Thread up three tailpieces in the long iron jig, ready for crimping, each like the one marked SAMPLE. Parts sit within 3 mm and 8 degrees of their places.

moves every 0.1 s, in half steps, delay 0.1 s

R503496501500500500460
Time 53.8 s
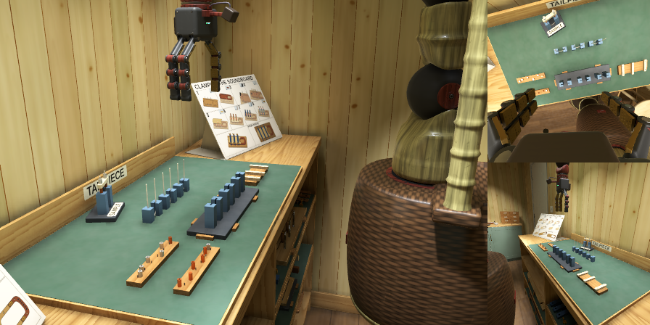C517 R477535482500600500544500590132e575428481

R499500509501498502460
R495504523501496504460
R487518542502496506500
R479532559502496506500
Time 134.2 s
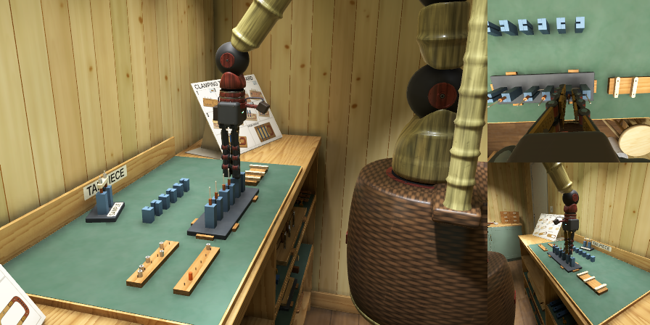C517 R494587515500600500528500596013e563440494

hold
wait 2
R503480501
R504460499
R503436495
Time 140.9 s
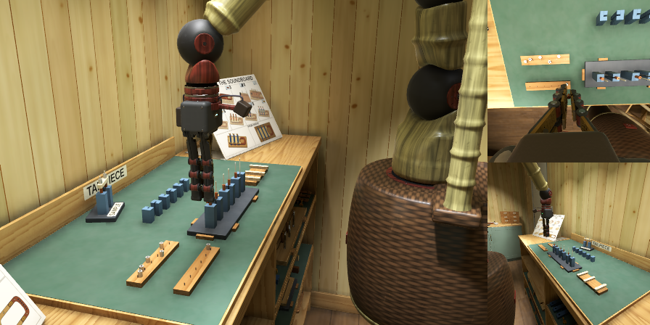C517 R481575449500600499528501596006e560440468

R527474620
R529478619
R527478620
R527482620
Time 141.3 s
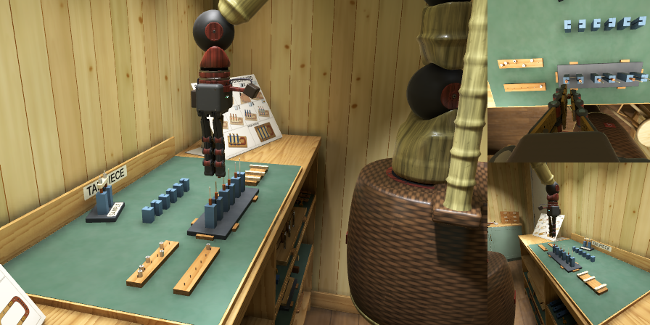C517 R486571473500600499528501596006e567435478

R527482620
R527486620
R527488622
R527494622
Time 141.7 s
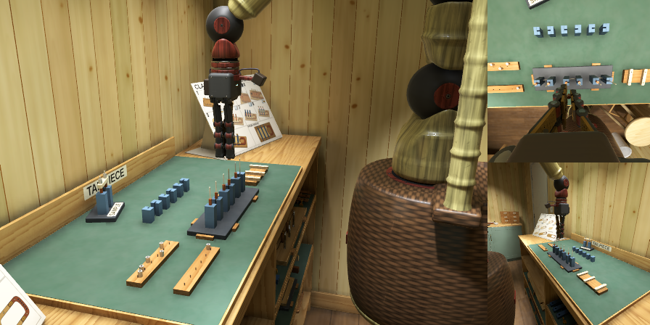C517 R491568496500600499528501596006e573433485

R526500618
R524508606
R520516588
R514522556
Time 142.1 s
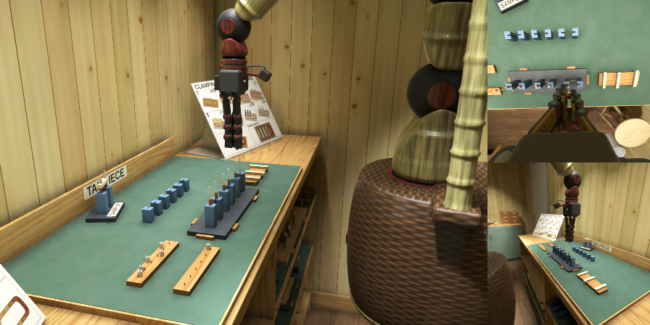C517 R496569518500600499528501596006e574433492

R507524529
R503516510503500501500
hold
hold
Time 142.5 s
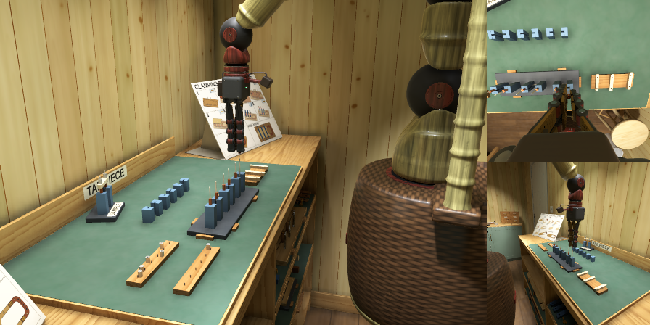C517 R497573524500600500528500596006e571435495

hold
hold
hold
R503498501
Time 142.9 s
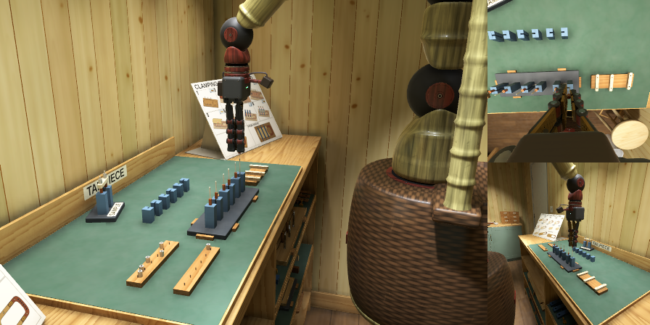C517 R497573524500600500528500596006e572435495

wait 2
R504500501
R505504503
R505508503
R503508503
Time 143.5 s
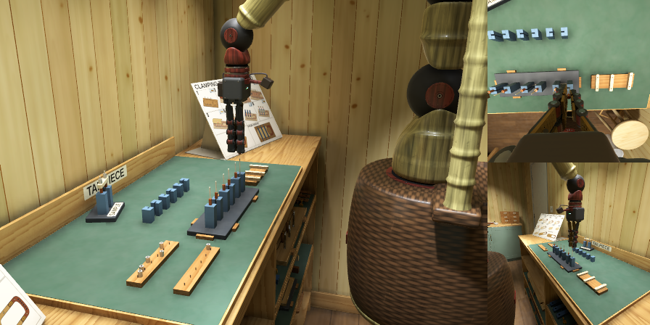C517 R497573524500600500528500596006e571435495

R503508501
R503508501
R503508501
R503508501
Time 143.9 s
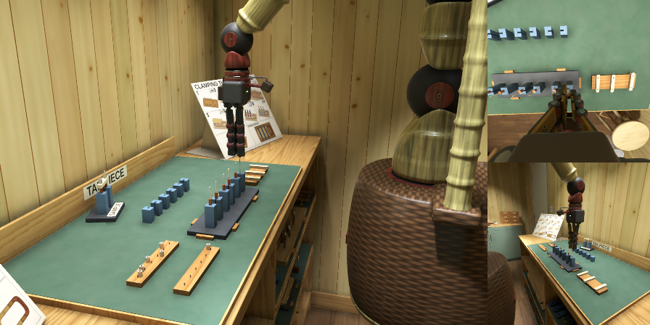C517 R497576524500600500528500596006e570436496

R503510501
R504510501
R504510501
R504508501
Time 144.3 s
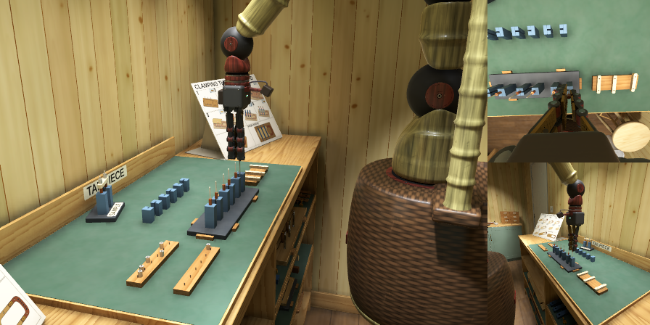C517 R497579524500600500528500596006e568437496

R503510501
R503510501
R503510501
R503508501
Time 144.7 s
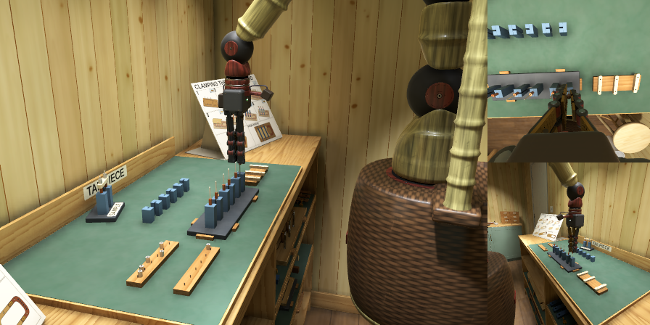C517 R497581524500600500528500596006e567438497

R504508501
R504508501
R503508501
R503508501
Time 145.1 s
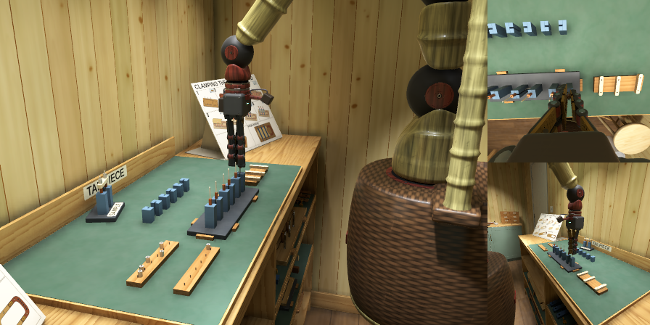C517 R497584524500600500528500596006e566439497

R503510501
R504510501
R503508501
hold
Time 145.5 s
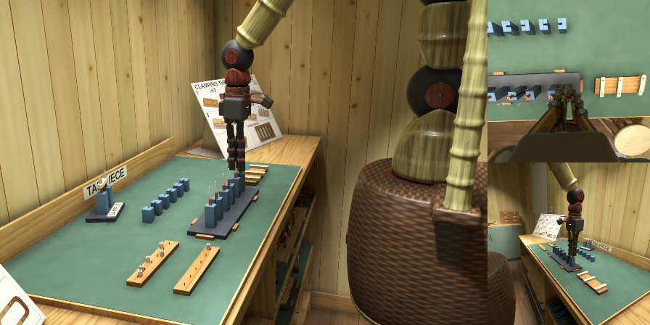C517 R497586524500600500528500596006e564440498

R502500499500500500510
R502498499500500500509
hold
hold
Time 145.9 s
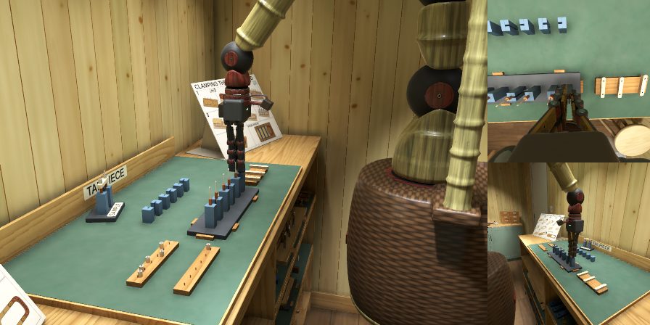C517 R497587524500600500528500596006e564440498

hold
hold
hold
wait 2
R504496501
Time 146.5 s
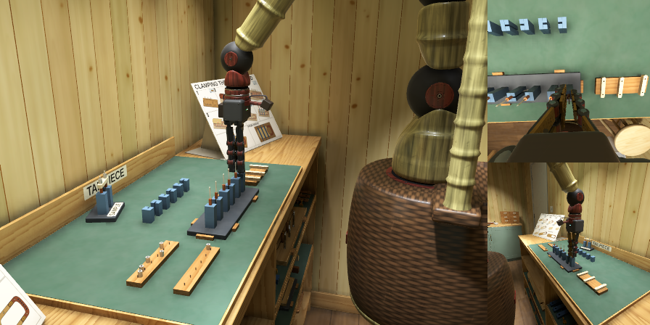C517 R497587524500600500528500596013e564440498

hold
hold
hold
hold
R503488501
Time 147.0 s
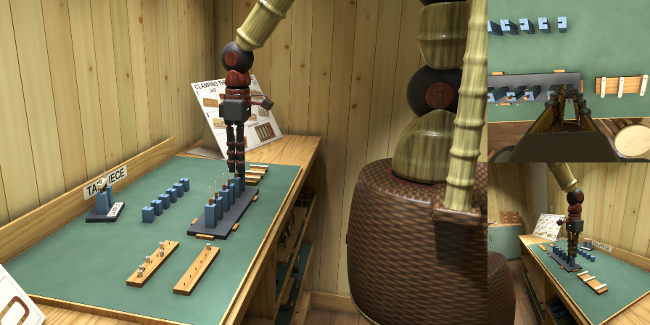C517 R497587524500600500528500596015e564440498

R503476501
R503466501
R504464501500502500540
R503462501500512500540
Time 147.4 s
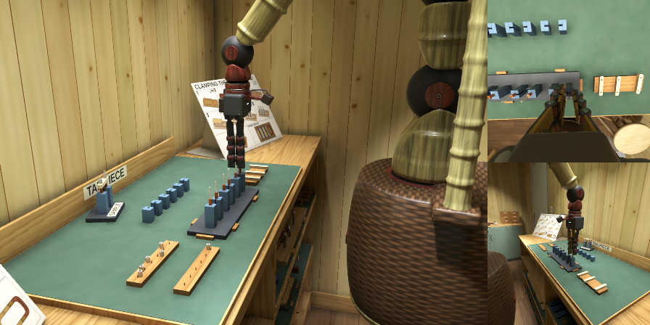C517 R497583524500600500528500596015e566439497

R503462503500522500540
R505466509500530500540
R508470518500536500540
R511478526500540500540
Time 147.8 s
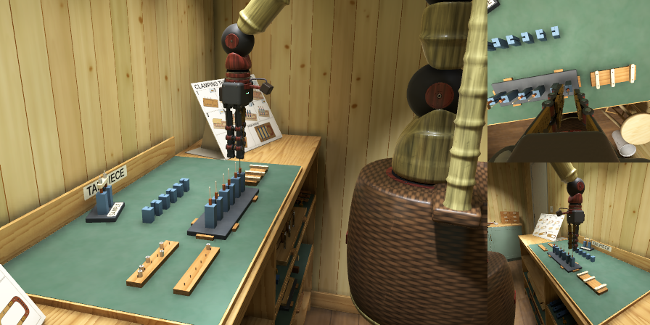C517 R498576525500600500543500590026e570436496

R511486532500540500540
R514496535500538500534
R514500537500538500500
R514502535500538500500
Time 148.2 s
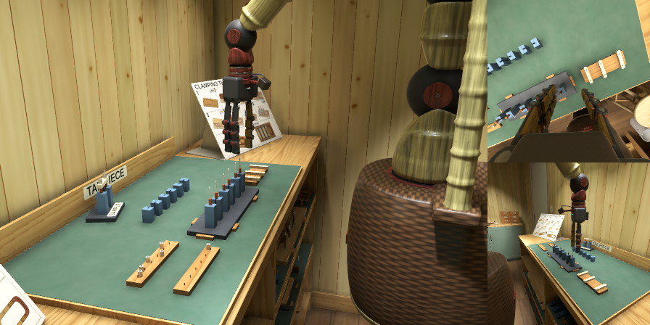C517 R500574532500600500567500575061e572435498

R513504534500540500500
R513506534500540500500
R515510533500538500500
R515512533500538500500
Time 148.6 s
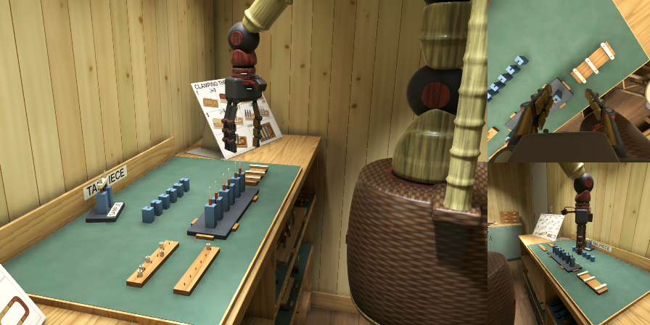C517 R502575539500600500585500553073e571436501

R514514531500538500500
R512516530502538499500
R511518526502538499500
R509522522500538500500
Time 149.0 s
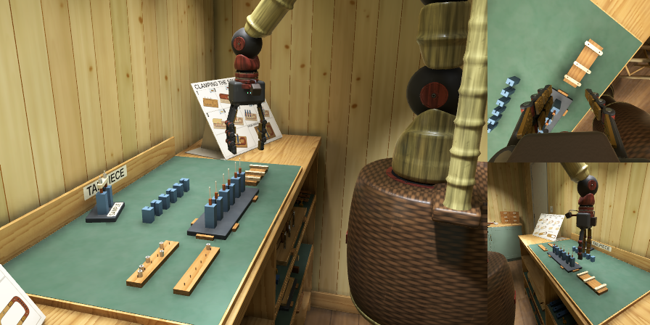C517 R504579544500600500595500532073e570438504

R511524520500540500500
R509528516500540500500
R508528512503538501500
R507530508500538500500
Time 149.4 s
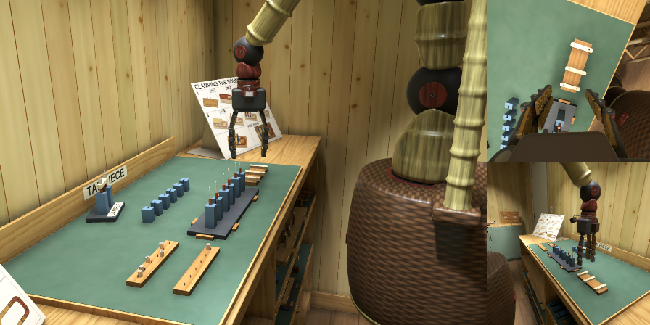C517 R505585549500600499600500501073e567440508

R506530506500538500500
R506532504500538500500
R505532503503538501500
R504526499501538502500
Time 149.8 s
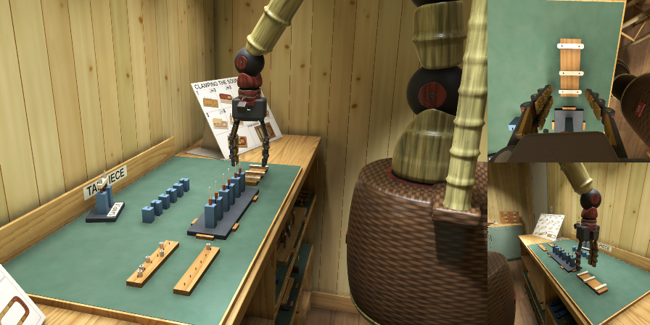C517 R506592550500600500597499474073e564443511

R506518498500536500500
R504508499500522500500
hold
hold
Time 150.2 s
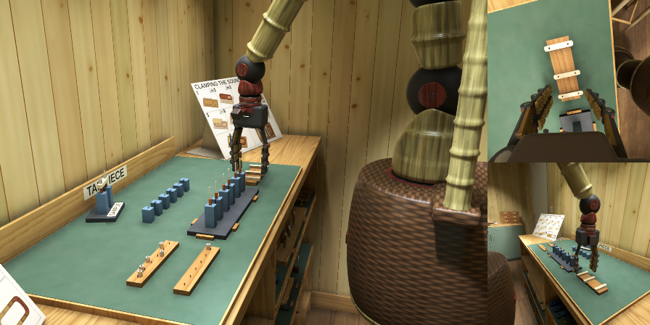C517 R506596550500600500589500455073e562445512

hold
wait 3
R505506496
R507516496
R507522496
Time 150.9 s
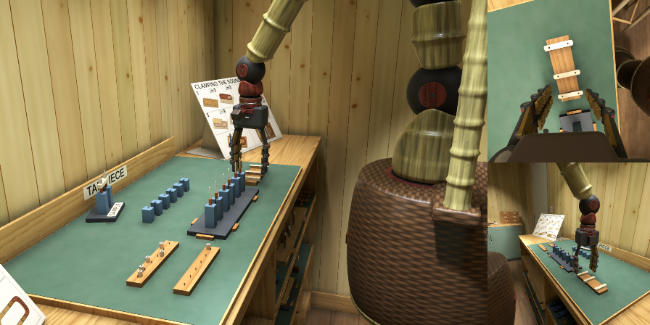C517 R507597549500600500590500456073e562445512

R504520499501500502480
R504512499
R504504499
hold
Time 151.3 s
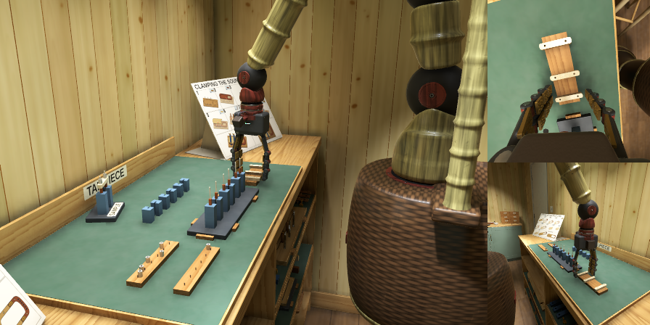C517 R507601549500600500590500456073e560447513

hold
hold
R502498499
hold
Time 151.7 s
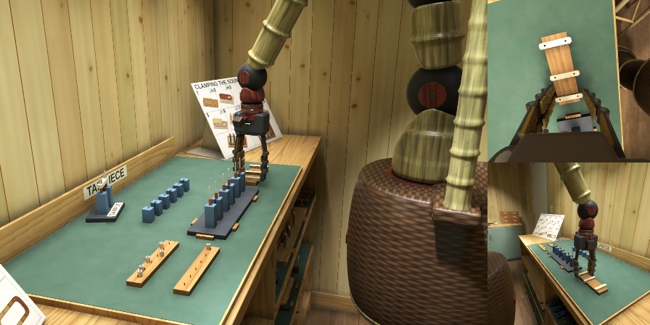C517 R507601549500600500590500456061e560447513

hold
hold
R502486499500500500490
R502472499
R500460500500490500500
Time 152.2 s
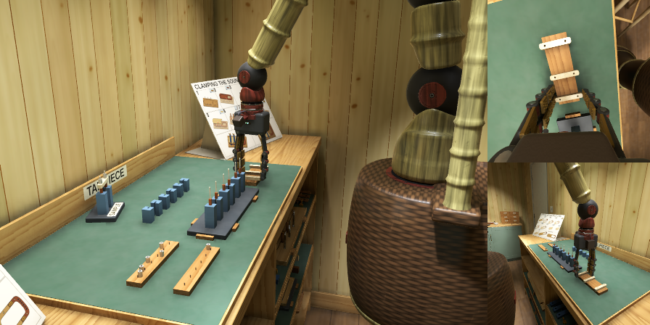C517 R507599549500600500590500456060e560447513

R501458497499480498500
R499456496500470500500
R498456494500464500500
R497458490500462500500
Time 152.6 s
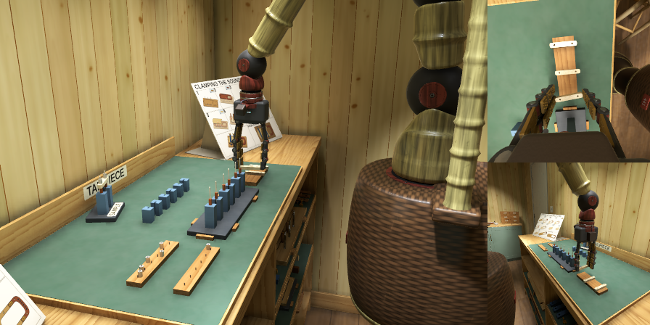C517 R507591548500600500595500470060e564443510

R496458489500462500500
R493460485500462500500
R492462484500462500500
R493464479499462498500
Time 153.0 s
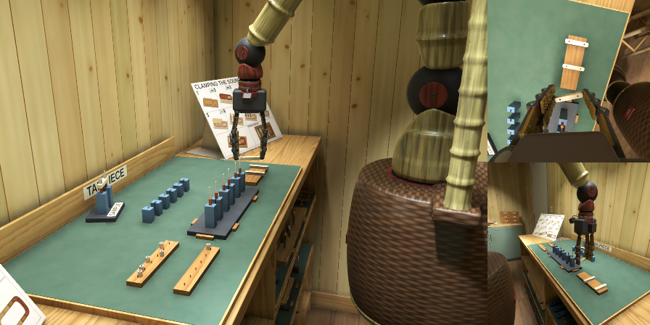C517 R505584546500600501600500497060e568440506

R493466477499462498500
R491468473500462500500
R489470472498462501500
R489472468498462501500
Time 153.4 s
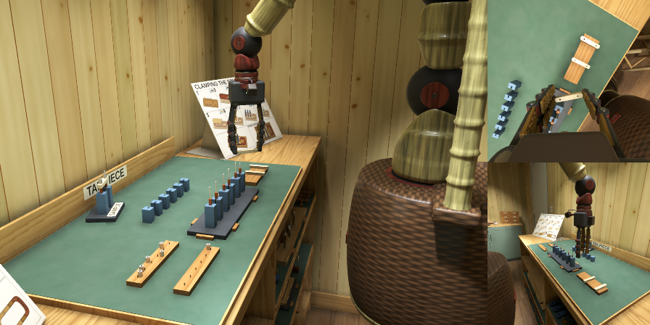C517 R503577541500600501597500524060e570437503

R489474468498462501500
R489478466500462500500
R488480464500462500500
R486482465500462500500
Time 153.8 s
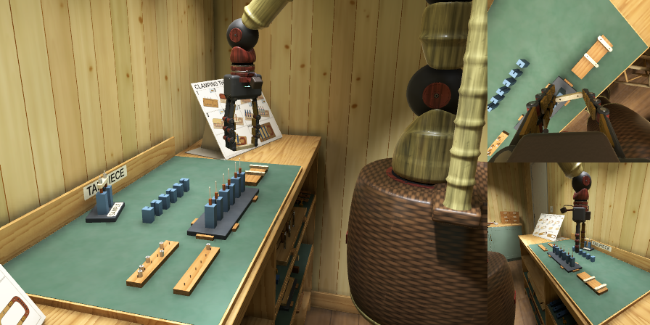C517 R500573534500600501587500549060e572435499

R486482465498462501500
R486486465498462501500
R488490462498462501500
R488498462500462500500
